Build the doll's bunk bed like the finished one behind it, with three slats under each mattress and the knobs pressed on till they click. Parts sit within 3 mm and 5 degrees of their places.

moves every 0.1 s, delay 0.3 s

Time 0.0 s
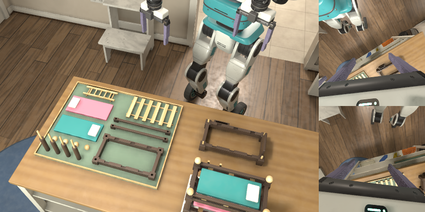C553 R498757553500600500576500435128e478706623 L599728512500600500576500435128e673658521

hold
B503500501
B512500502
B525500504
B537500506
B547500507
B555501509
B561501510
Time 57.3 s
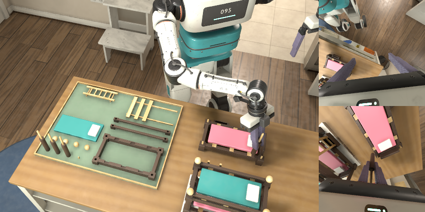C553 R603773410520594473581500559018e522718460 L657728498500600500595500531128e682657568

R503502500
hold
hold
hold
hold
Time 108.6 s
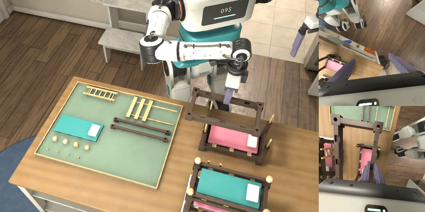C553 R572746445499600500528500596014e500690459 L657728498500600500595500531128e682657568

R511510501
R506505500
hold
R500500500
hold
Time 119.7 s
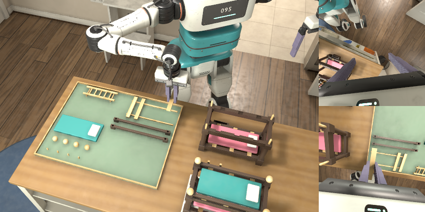C553 R520768464504600500404504527017e446704488 L657729498500600500595500531128e682656568

R548484479
R549487479499500497500e543490475
R550490478499500497500
R550493478499500497500
R550496478499500497500
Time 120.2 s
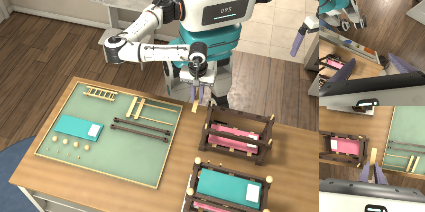C553 R545756453508600500404508528017e467701469 L657728498500600500595500531128e682656568

R551500477499500497500
R551504477499500497500
R550508478498500497500e545501494
R548513478498500497500e544503497
R546517479498500497500e542506500
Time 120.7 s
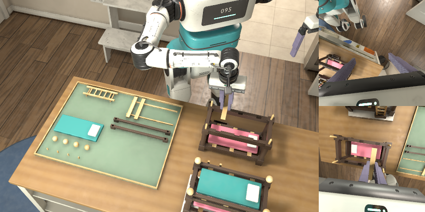C553 R572753441512599500405512528017e492698459 L657728498500600500595500531128e682657568

R538521482
R528521486499500498500
R517518491
R508513494
R503507497
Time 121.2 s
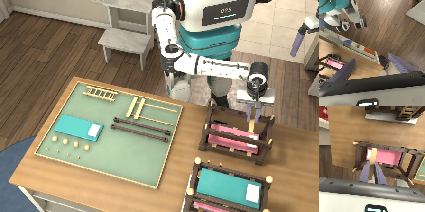C553 R596759432516599499405515528017e517700458 L657729498500600500595500531128e682657568

R501503499
hold
hold
R500500500
hold
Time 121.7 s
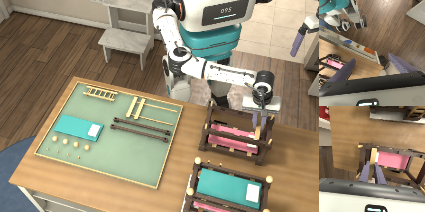C553 R603766428517598498405517528017e522704459 L657728498500600500595500531128e682657568

hold
R500501500
R500503500
R500505500
R500506500
R500505500
R500503499
R500501498
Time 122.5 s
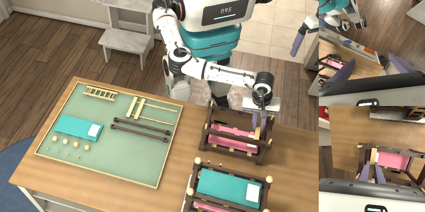C553 R603767428517599498405517528017e523704459 L657728498500600500595500531128e682657568

R500501498498500500500
R499502499497500501500
R498501500
R498500501500500501500
R498501501501500505500
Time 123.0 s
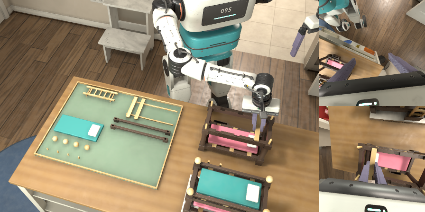C553 R603769428517598496405517527017e522705459 L657728498500600500595500531128e682657568

R499502501502500509500
R501504501502500509500
R501505500502500508500
R500504499502500507500
R501502500
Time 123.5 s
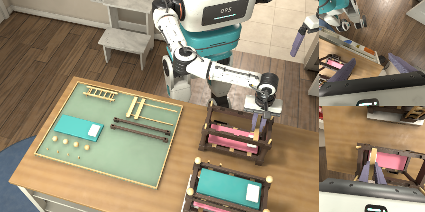C553 R602770428508600498404508527017e527704460 L657728498500600500595500531128e682657568

R501501500
hold
hold
R500501500500500500511
hold
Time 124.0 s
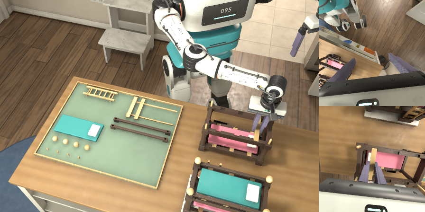C553 R602771428500600500404500527017e536704463 L657728498500600500595500531128e682657568

hold
hold
hold
hold
hold
hold
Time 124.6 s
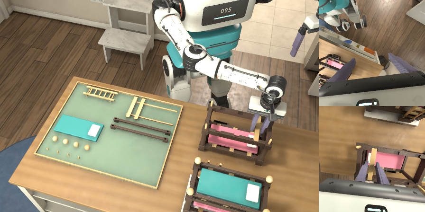C553 R602771428500600500404500528028e536704463 L657728498500600500595500531128e682657568

R498486501
R493472503
R479467509e471480492
R464471515
R453480519
R449490522
R447497523501500501500
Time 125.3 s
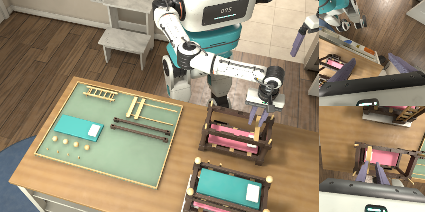C553 R596760431500600499404501527028e530699461 L657728498500600500595500531128e682657568

R447501523
R447504523e445502507
R447507523e447502511
R448509523
R448511522
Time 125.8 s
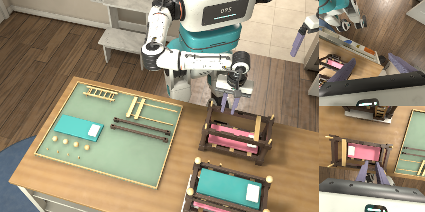C553 R569756442501600499404501528028e499697458 L657728498500600500595500531128e682657568

R448513522
R448515522
R449516522
R450516522
R450518522
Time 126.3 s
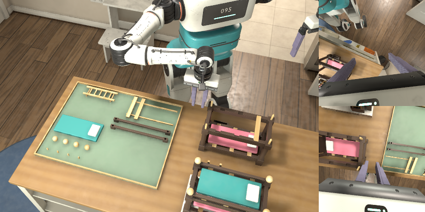C553 R544761452501600499404501528028e470701467 L657728498500600500595500531128e682657568

R451520521
R452521520
R452522520
R453525520
R454527520
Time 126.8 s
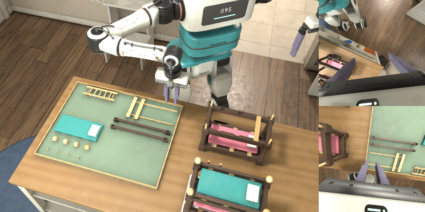C553 R514772465500600499404500528028e445705489 L657728498500600500595500531128e682657568

R457530519
R460533517500501500500e490496545
R467532513e495498533
R476527509
R486519506
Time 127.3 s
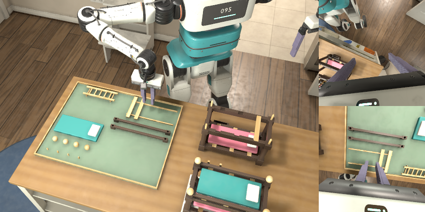C553 R489786475500600500404500528028e431704518 L657728498500600500595500531128e682657568

R494510503
R498504501
hold
hold
R500500500
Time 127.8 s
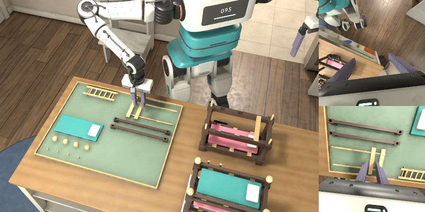C553 R480797479500600500404500528028e430703529 L657728498500600500595500531128e682657568

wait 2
R500508500
R500516500
R500519500
R500516500
R500512501
R500508500
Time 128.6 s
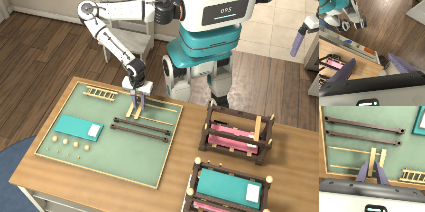C553 R480802479500600500404500528028e430703527 L657728498500600500595500531128e682657568

R500504500
hold
R500500500
R500500500500500500480
hold
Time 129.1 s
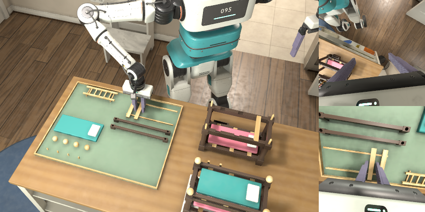C553 R480807479500600500404500528028e431703523 L657728498500600500595500531128e682657568

hold
hold
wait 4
R501486499
R505471498
R516463493
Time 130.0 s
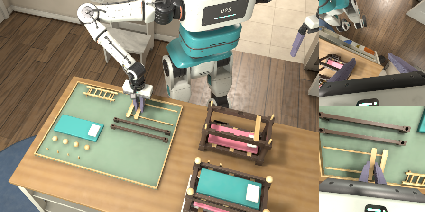C553 R480807479500600500404500528017e431703523 L657728498500600500595500531128e682657568

R528461487501500499500
R537462484501500498500
R540464482500500498500
R542466482500499498500
R543468481500500498500
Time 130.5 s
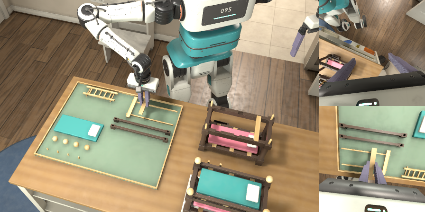C553 R488790475501600500404501528017e431704523 L657728498500600500595500531128e682657568

R544470480500500498500
R545471480500500497500e525495453 Le500500500
R546473480500500497500e529491455
R546474479499500497500e532490458
R547476479499500497500e535490461
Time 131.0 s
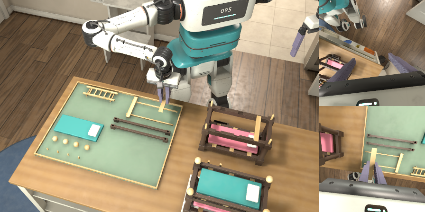C553 R512772465505600500404504528017e439706499 L657728498500600500595500531128e682657568

R547477479
R548479479499500497500
R549481479499500497500
R549484478499500497500
R550487477499500497500
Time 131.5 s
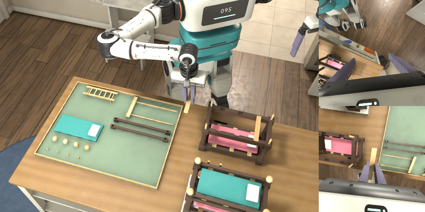C553 R534760455508600500404508528017e457701476 L657728498500600500595500531128e682657568

R551493477499500497500
R551499477499500497500e543495485
R550509478499500496500
R546518479
R535526483499500498500
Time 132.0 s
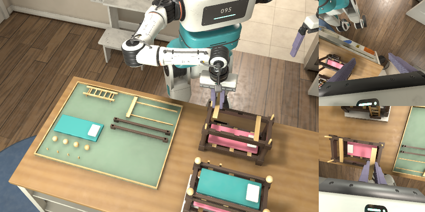C553 R562752444513599499405512528017e482697462 L657728498500600500595500531128e682657568

R523528488499500498500
R511523494
R504516497
R502508498
R501504499
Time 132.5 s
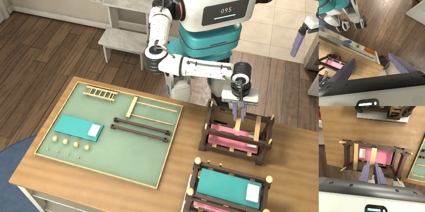C553 R584763434517599499405516528017e501701458 L657728498500600500595500531128e682657568

hold
hold
hold
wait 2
R500501500
R499504500
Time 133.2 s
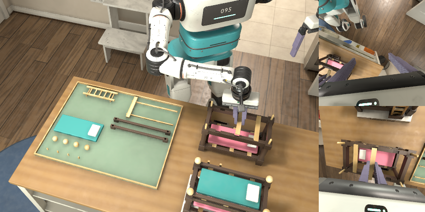C553 R585766434517599499405517528017e502703458 L657728498500600500595500531128e682657568

R499506500
R500505500
R500504499
hold
R499501498499500500500
R499502498498500500500
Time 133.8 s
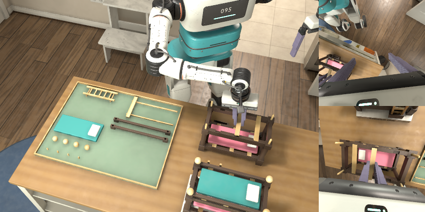C553 R585768433517598499405517528017e502704458 L657728498500600500595500531128e682657568

R499502500497500501500
R499501501
R499500501500500502500
R498501501502500506500
R499502501503500509500
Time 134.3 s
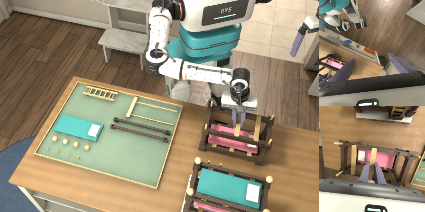C553 R584769433516599495405517527017e501704458 L657728498500600500595500531128e682657568

R501503500502500509500
R501504500501500507500
R501505500501500506500
R500503500501500504500
hold
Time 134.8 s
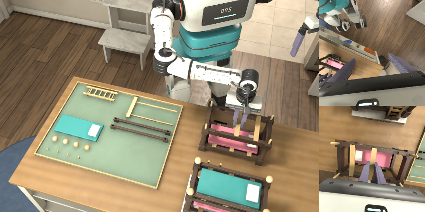C553 R584770433504600499404504528017e509703457 L657728498500600500595500531128e682657568

hold
R500501500500500500511
hold
hold
hold
hold
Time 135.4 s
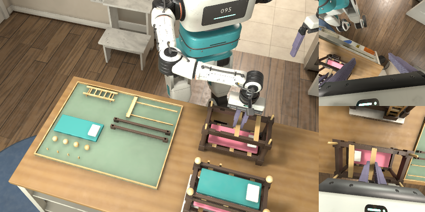C553 R584771433500600500404500528017e513703458 L657728498500600500595500531128e682657568

hold
R499487501e499491500
R494474503e494485500
R480471508e476484501
R466476515e461488502
R457484518e453492504
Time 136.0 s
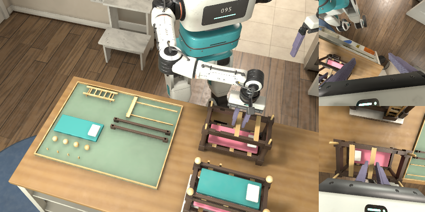C553 R584767434499600500404500528028e513702458 L657728498500600500595500531128e682656568

R453493520
R451502521
R452505521
R452508521
R452510521
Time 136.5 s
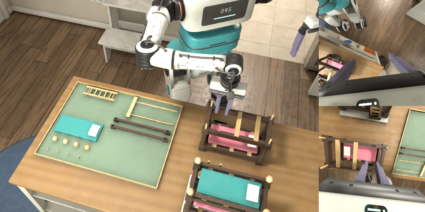C553 R563759442500600499404500528028e493696459 L657728498500600500595500531128e682657568

R452512521
R453513521e454506528
R453514520e458504531
R454514520
R454516520
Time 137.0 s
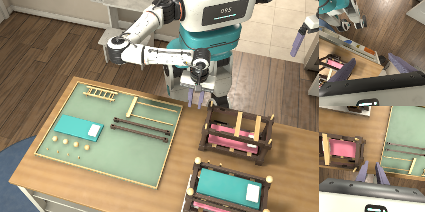C553 R538763453500600499404500528028e467700469 L657728498500600500595500531128e682657568

R454517520501500500500
R455517519
R456518520
R456519520
R456520519
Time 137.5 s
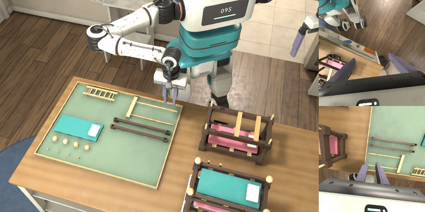C553 R512772464501600500404501528028e444704490 L657728498500600500595500531128e682657568

R456521519
R456522518
R457524518e493498549
R460526517e497498544
R468525514
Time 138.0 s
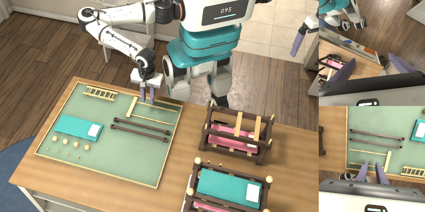C553 R488783474500600500404500528028e431705519 L657728498500600500595500531128e682657568

R476522511
R486516506
R494510502
R498504500
R500501500
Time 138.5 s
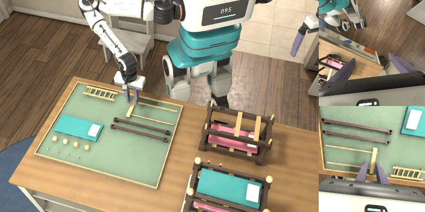C553 R471796482500600500404500528028e430703539 L657728498500600500595500531128e682657568

hold
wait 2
R500508500
R500517501
R500519500
R500516500
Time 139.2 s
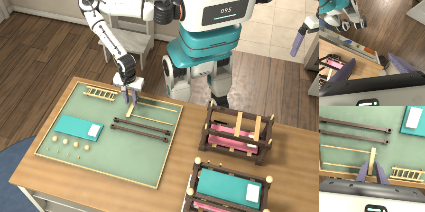C553 R470797482500600500404500528028e430703539 L657728498500600500595500531128e682657568

R500512500
R500508500e500504496
hold
R500501500
hold
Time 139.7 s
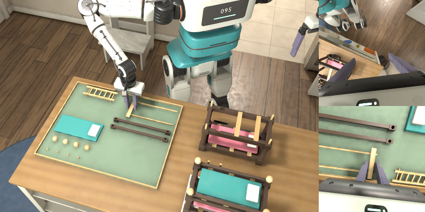C553 R470806482500600500404500528028e430703534 L657728498500600500595500531128e682657568

R500500500500500500480
hold
hold
hold
hold
hold
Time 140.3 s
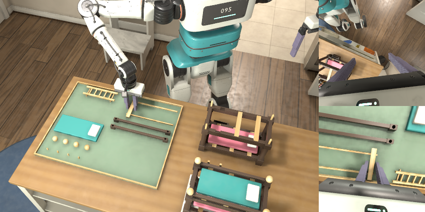C553 R470807482500600500404500528022e430704534 L657728498500600500595500531128e682657568

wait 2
R503487499
R508474497
R520465491500500499500
R531462485500500498500
R538463483501500498500
R540465482501500498500
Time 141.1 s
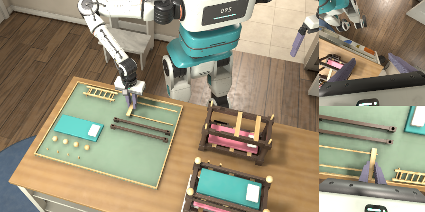C553 R472801481500600500404500528017e430703536 L657728498500600500595500531128e682657568

R542466481500500498500
R542467481500500497500
R543469480500500497500
R544471479500500497500
R545472479499500497500
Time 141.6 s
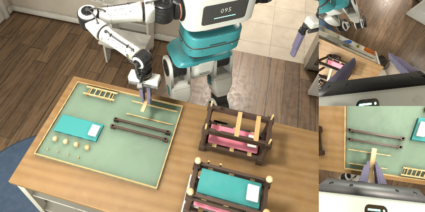C553 R491781472503600500404503528017e431705519 L657728498500600500595500531128e682657568

R546474480e526491454
R547476479500500497500
R547477478500500497500
R548481478500500497500
R549483477499500497500
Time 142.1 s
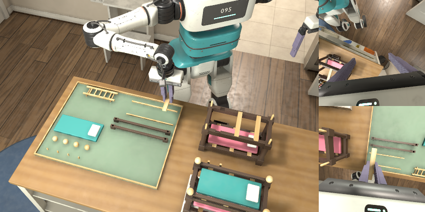C553 R516766462508600499404508528017e442703493 L657728498500600500595500531128e682657568

R550488477499500496500
R551493477e541492472
R551502477499500497500e542495475
R548510477498500497500e538501480
R537519482499501497500e529507486
